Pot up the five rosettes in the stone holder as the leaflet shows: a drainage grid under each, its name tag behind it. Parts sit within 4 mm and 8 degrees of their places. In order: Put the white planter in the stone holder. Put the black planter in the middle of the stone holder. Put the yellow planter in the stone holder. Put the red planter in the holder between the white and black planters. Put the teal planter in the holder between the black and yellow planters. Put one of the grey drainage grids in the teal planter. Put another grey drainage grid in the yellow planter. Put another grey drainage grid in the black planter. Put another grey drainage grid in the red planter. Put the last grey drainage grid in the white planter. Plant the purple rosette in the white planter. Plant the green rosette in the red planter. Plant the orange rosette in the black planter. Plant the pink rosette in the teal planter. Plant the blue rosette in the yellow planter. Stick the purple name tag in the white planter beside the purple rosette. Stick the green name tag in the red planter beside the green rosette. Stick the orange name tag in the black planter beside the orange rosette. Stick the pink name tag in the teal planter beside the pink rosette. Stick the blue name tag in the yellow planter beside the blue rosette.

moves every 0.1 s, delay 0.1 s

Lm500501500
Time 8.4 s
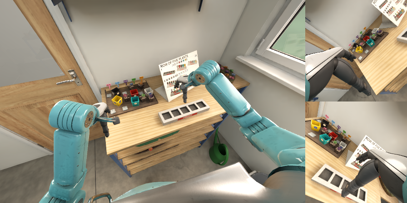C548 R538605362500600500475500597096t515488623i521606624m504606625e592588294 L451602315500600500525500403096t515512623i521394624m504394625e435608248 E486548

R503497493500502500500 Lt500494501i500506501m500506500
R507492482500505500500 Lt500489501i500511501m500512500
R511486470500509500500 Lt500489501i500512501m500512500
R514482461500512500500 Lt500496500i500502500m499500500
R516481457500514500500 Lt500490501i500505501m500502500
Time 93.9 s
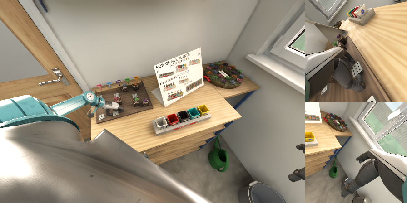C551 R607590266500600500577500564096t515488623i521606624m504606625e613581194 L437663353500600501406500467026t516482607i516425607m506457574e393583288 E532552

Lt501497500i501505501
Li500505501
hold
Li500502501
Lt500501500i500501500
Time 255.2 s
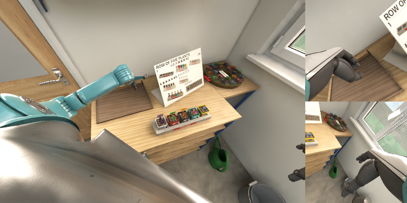C552 R607591266500600500577500564096t515488623i521606624m504606625e613581193 L469618375515598510533504406020t515470624i521436626m504436625e409585308 E532552

L447500521499501500500
L448500521499502500500
L449499521499502501500
L449499521499501501500
L448500521499501501500
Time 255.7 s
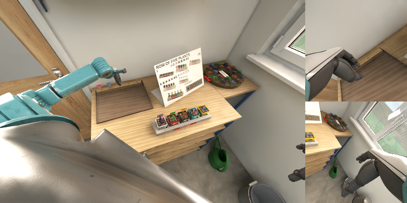C552 R607591266500600500577500564096t515488623i521606624m504606625e613581193 L441618386514599507531502405020t515470624i521436626m504436625e394572303 E532552

L448500521499501501500
L448500521499501501500
L449500521499501501500
L449501521499501501500
L450504520
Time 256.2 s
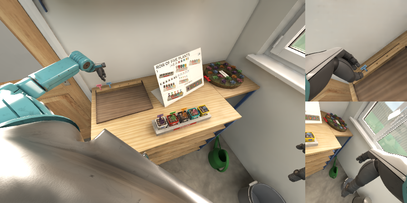C552 R607590266500600500577500564096t515488623i521606624m504606625e613581193 L414619398513599504528500404020t515470624i521436626m504436625e390565303 E532552

L456516518500501501500
L466528514499501502500
L481531508
L494527503
L500518500
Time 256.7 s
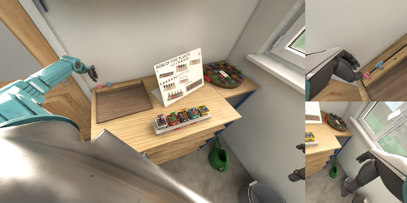C552 R607590266500600500577500564096t515488623i521606624m504606625e613581193 L399630404512599502527499404020t515470624i521436626m504436625e395569308 E532552

L501508499
hold
L500501500
hold
hold
hold
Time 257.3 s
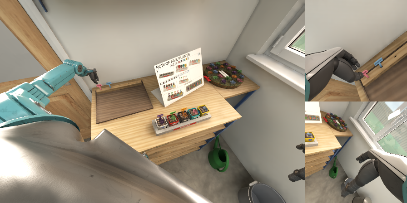C552 R607590266500600500577500564096t515488623i521606624m504606625e613581193 L399633404512599503527499404020t515470624i521436626m504436625e395570308 E532552

L500512501
L500524501501501500500
L501525501
L500518500
L500510500
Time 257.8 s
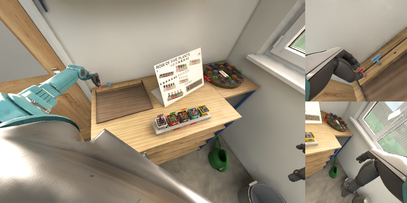C552 R607590266500600500577500564096t515488623i521606624m504606625e613581193 L399642404512599503526500404020t515470624i521436626m504436625e400575309 E532552

hold
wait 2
Lt500495500i500506500m500505500
hold
Lt500495500i500506500m500505500
Lt500495500i500506500m500505500
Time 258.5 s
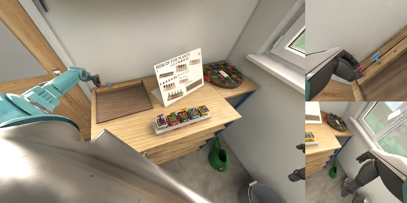C552 R607590266500600500577500564096t515488623i521606624m504606625e613581193 L399643404512599504526500404011t515466624i521441626m504440625e400575309 E532552

Lt500496500i500506500m500505500
Lt500495500i500507500m500505500
Lt500495500m500505500
Lt500495500m500504500
Lt500495498i500505498m500501499
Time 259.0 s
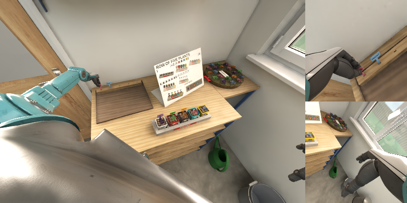C552 R607590266500600500577500564096t515488623i521606624m504606625e613581193 L399642404512599504526500404000t515461625i521448626m504447626e400575309 E532552

Lt501489495i499509496m500502498
Lt502484493i499512495m501504497
Li499510496
Li499511496m500505498
hold
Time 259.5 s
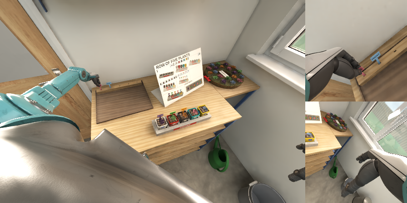C552 R607590266500600500577500564096t515488623i521606624m504606625e613581193 L399643404512599504526500404000t515460624i521449626m505447625e400575309 E532552

hold
L500492500
L500483500
L500476500
L501471499
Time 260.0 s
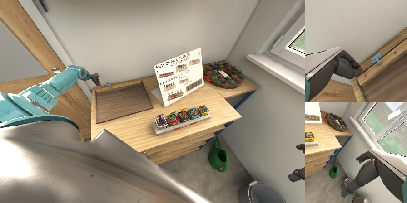C552 R607590266500600500577500564096t515488623i521606624m504606625e613581193 L399638404512599504526500404000t515460624i521449626m504448625e397572308 E532552

L507463497500499500500
L516458495e482474495
L531466490
L544479486499499500500
L550491483
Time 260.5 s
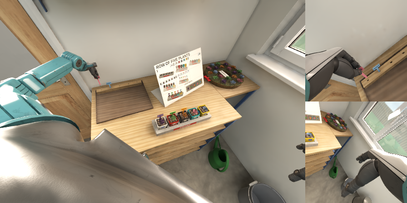C552 R607590266500600500577500564096t515488623i521606624m504606625e613581194 L408620401511599504528501404000t515460624i521449626m504448625e390563305 E532552

L551497483500499499500
L552500483
L553500483500499500500
L553501483
L552501483
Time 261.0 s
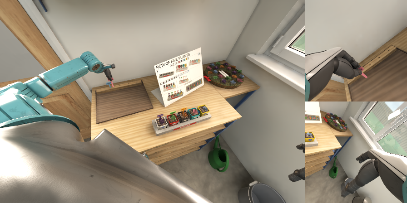C552 R607590266500600500577500564096t515488623i521606624m504606625e613581194 L436618392511599505530501405000t515460624i521449626m504448625e395570307 E532552

L552500483500499499500
L552500483
L552500483500499500500
L553500483
L553500483500499500500
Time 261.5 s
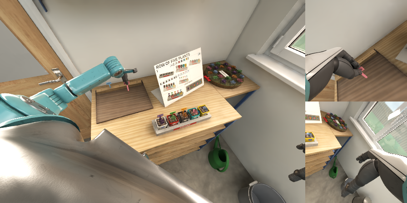C552 R607590266500600500577500564096t515488623i521606624m504606625e613581194 L464618382511599505532501405000t515460624i521449626m504448625e411583312 E532552

L552500483e539517510
L552500483e541515509
L552500483500499500500e544514507
L552501483e546512506
L552500483500499500500e546509504
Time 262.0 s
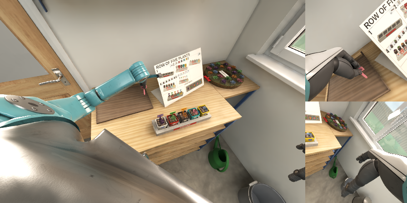C552 R607590266500600500577500564096t515488623i521606624m504606625e613581193 L492618373511599506533502406000t515460624i521449626m504448625e433591316 E532552

L552500483e547507502
L552500483501499500500e548504500
L552501483e548502498
L552500483500499500500e548499497
L552500483e548496495
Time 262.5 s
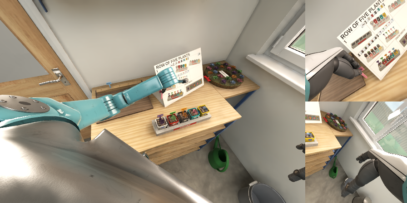C552 R607591266500600500577500564096t515488623i521606624m504606625e613581194 L520619364511599506535502406000t515460624i521449626m504448625e459593316 E532552

L552500482500499499500e548493492
L552500482e548490490
L552500483501499500500e548487489
L552500483e546481491
L549501483e541475495
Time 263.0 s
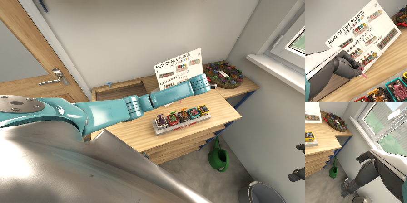C552 R607590266500600500577500564096t515488623i521606624m504606625e613581194 L548619355510599507537503407000t515460624i521449626m504448625e485586311 E532552

L538503487e531477497
L524505492e520483498
L512504496e510490500
L505502499500500499500e504495501
L502501500e501498501
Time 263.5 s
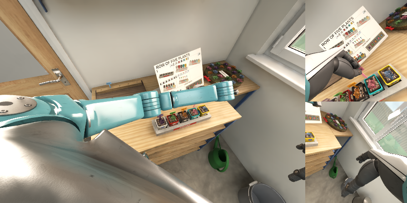C552 R607591266500600500577500564096t515488623i521606624m504606625e613581193 L563621350510599507537503407000t515460624i521449626m504448625e495578310 E532552

Le500499501
hold
hold
hold
L500507500502499502500e503498499
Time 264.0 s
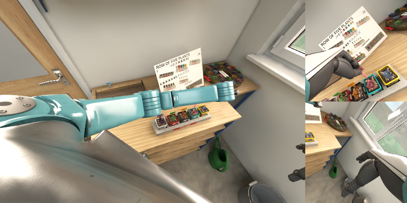C552 R607591266500600500577500564096t515488623i521606624m504606625e613581193 L563621350511599507537503407000t515460624i521449626m504448625e495578311 E532552

L500514499503499503500e505497499
L501515499503499502500e504497499
L501512500e502498499
L500509500500500500500e501499500
L500507500e500499501
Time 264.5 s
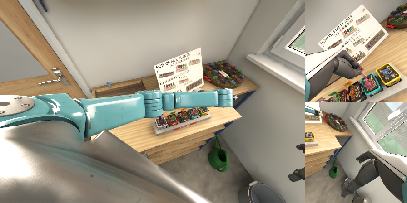C552 R607590266500600500577500564096t515488623i521606624m504606625e613581193 L563627350508599511538507408000t515460624i521449626m504448625e497577310 E532552

L499506501e500498502
L500505500e500498501
L500503500
hold
hold
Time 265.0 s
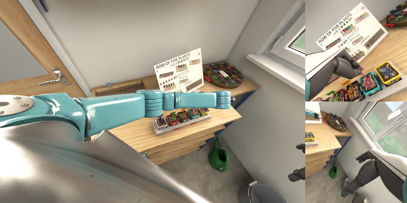C552 R607591266500600500577500564096t515488623i521606624m504606625e613581193 L563629350508599511538507408000t515460624i521449626m504448625e497576311 E532552

L500506500
L500511500e502500499
L500511499e502498500
L500508500e502498500
hold
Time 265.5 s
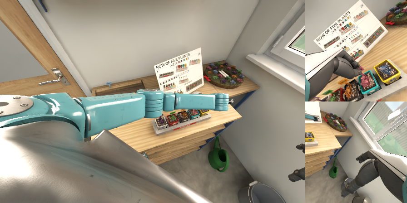C552 R607590266500600500577500564096t515488623i521606624m504606625e613581193 L563633350508599511538507408000t515460624i521449626m504448625e497576310 E532552

L500502500
hold
hold
Lt501489496i499509496m501504498
Lt500496499i500503499m500501499
Lt500501500i500499500m500499500
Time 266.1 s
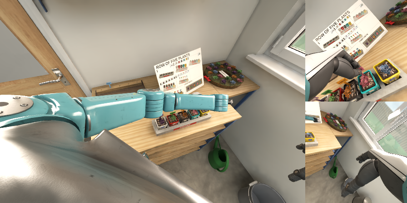C552 R607590266500600500577500564096t515488623i521606624m504606625e613581193 L563634350508599511538507408000t515461624i521449626m504448625e498576310 E532552

Lt500501500i500498500m500498500
Lt500502500i500498500m500498500
Lt500502500i500498500m500497500
Lt500505500i500493500m500494500
Lt500509500i500488500m500491500
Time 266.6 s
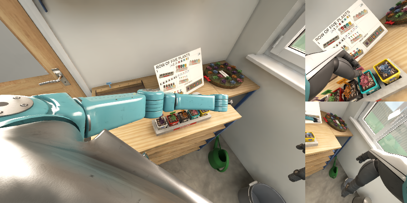C552 R607590266500600500577500564096t515488623i521606624m504606625e613581193 L563634350508599511538507408004t515464624i521446626m504444625e497576310 E532552

Lt500506500i500490500
hold
Li500499500
hold
L500497500
L500484500e498492509
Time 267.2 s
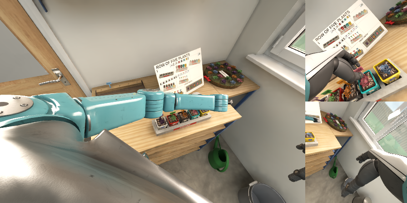C552 R607590266500600500577500564096t515488623i521606624m504606625e613581193 L563634350508599511538507408020t515470624i521436626m504436625e497576310 E532552

L498471502e494483519
L486467506500500499500e480484529
L474471510500500498500e469491531
L479481508
L490492504
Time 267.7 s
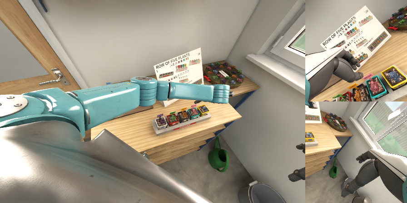C552 R607591266500600500577500564096t515488623i521606624m504606625e613581193 L557620353510599512538507408020t515470624i521436626m504436625e488570322 E532552

hold
hold
L500500500
hold
L500500500500501500500
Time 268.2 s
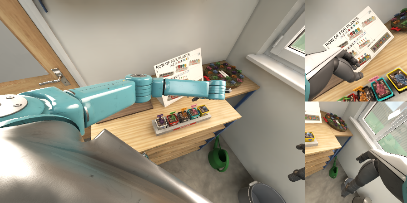C552 R607591266500600500577500564096t515488623i521606624m504606625e613581193 L555619353510599511538507408020t515470624i521436626m504436625e487570323 E532552

L501500499e500509495
Le500518489
Le501521486
Le502520484
Le503519483
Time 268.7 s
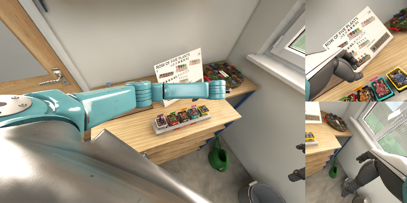C552 R607590266500600500577500564096t515488623i521606624m504606625e613581193 L555619353510599511538506408020t515470624i521436626m504436625e487578317 E532552

Le504518482
hold
Le501505494
hold
L500500500
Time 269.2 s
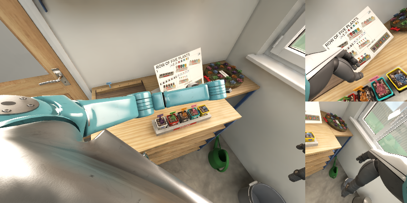C552 R607590266500600500577500564096t515488623i521606624m504606625e613581193 L555619353510599511538507408020t515470624i521436626m504436625e488583312 E532552

hold
hold
Le502503495
Le503507490
Le503508490
hold
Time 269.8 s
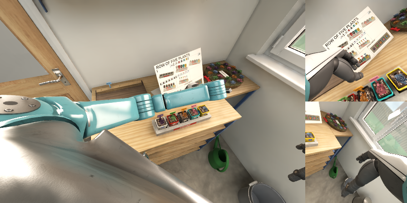C552 R607591266500600500577500564096t515488623i521606624m504606625e613581193 L555619353510599511538507408020t515470624i521436626m504436625e489585309 E532552

hold
hold
L478499509500500499500e477505514
L457498517501500497500e454511522
L446499521500501497500
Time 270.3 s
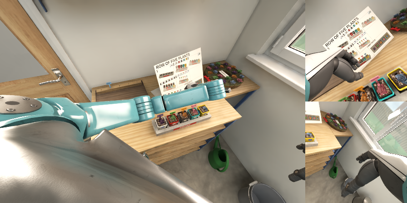C551 R607590266500600500577500564096t515488623i521606624m504606625e612581194 L549618356511599512538507408020t515470624i521436626m504436625e479588314 E532552

L446500521500501497500
L448501521500501497500
L448501520501501497500
L447500521501501496500
L447500521500500496500
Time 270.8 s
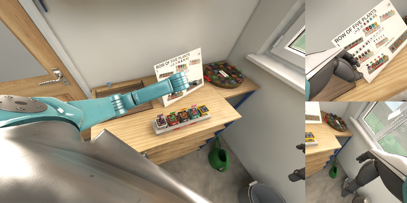C552 R607590266500600500577500564096t515488623i521606624m504606625e613581193 L521618366518598513536505407020t515470624i521436626m504436625e451593317 E532552

L448500521500500497500
L448500520501501497500
L448500520501501496500
L448500521501501496500
L448501521501501496500e451482492
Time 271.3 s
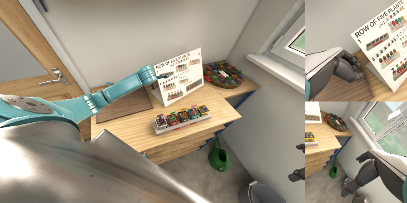C552 R607590266500600500577500564096t515488623i521606624m504606625e613581193 L494618377525596513535504406020t515470624i521436626m504436625e424589315 E532552

L448501521501500496500e453478492
L447500521500500496500
L447500520500501496500
L448500520501501496500
L448501521501501496500
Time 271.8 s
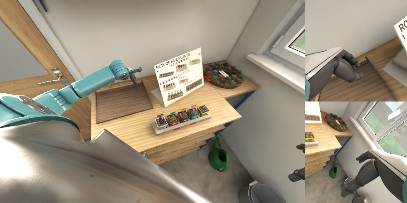C552 R607590266500600500577500564096t515488623i521606624m504606625e613581193 L466618389533594513533502406020t515470624i521436626m504436625e402577309 E532552

L448500521501500497500
L447500521500500497500
L448500520500501496500e483472497
L448500520501501496500e487474499
L448501521501500497500
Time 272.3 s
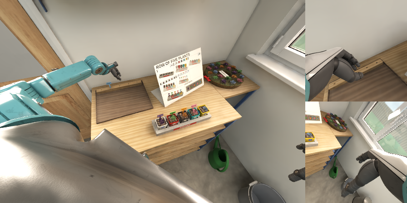C552 R607591266500600500577500564096t515488623i521606624m504606625e613581193 L439619400539591513532500405020t515470624i521436626m504436625e391563307 E532552

L449505520501500497500
L456516518501500497500
L464528514501500498500
L481532508500500499500
L494528502
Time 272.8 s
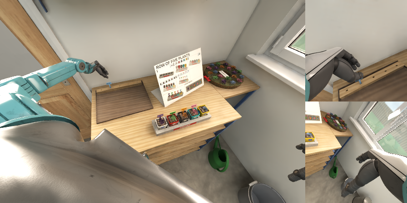C552 R607591266500600500577500564096t515488623i521606624m504606625e613581193 L416627409544588515532500405020t515470624i521436626m504436625e395567309 E532552

L501517500500500500500
L501508500
hold
hold
hold
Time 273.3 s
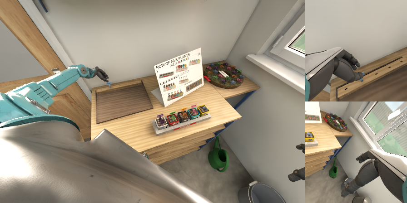C552 R607591266500600500577500564096t515488623i521606624m504606625e613581193 L415633409545588514532500405020t515470624i521436626m504436625e398571310 E532552

L500513500
L499524500501501500500
L500525500
L500518500
L500510500
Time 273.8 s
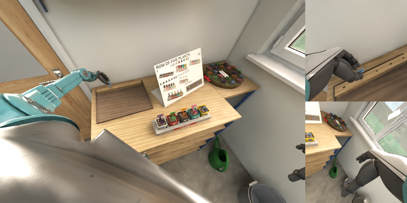C552 R607591266500600500577500564096t515488623i521606624m504606625e613581193 L415641409545588515531500405020t515470624i521436626m504436625e403577310 E532552

hold
hold
hold
Lt500495500i500506500m500505500
hold
Lt500495500i500507499m500505500
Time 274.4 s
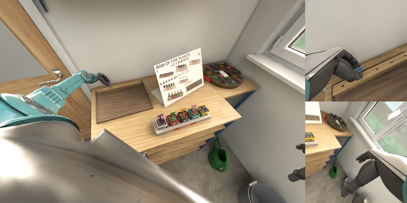C552 R607591266500600500577500564096t515488623i521606624m504606625e613581193 L415643409545588515531500405013t515467624i521440626m504439625e404577311 E532552

Lt500495500i500507499m500505500
Lt500496500m500505500
Lt500496500i500504500m500505500
Lt500495500i500504500m500505500
Lt500495500m500504500
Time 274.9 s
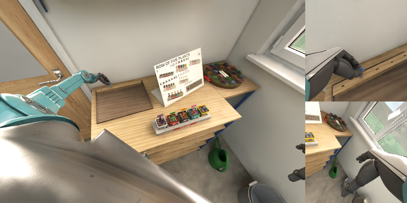C552 R607591266500600500577500564096t515488623i521606624m504606625e613581193 L415643409545588515531500405000t515462625i521447625m504446626e403577311 E532552

Lt500497498i500502499m500501499
Lt501491496i499505497m501502498
Lt501485494i499509496m501504497
hold
hold
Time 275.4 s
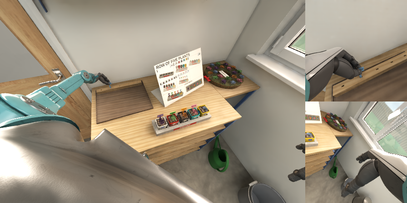C552 R607591266500600500577500564096t515488623i521606624m504606625e613581193 L415643409545588515531500405000t515460624i521448625m504447625e403577311 E532552

hold
L500492500t502486495
L500483500
L500475500
L501470499
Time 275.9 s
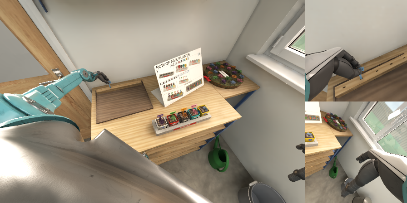C552 R607591266500600500577500564096t515488623i521606624m504606625e613581193 L415637409544588515531501405000t515460624i522448625m505447625e400574310 E532552

L507462496500499500500
L516458492
L531467485
L543481479
L549492476
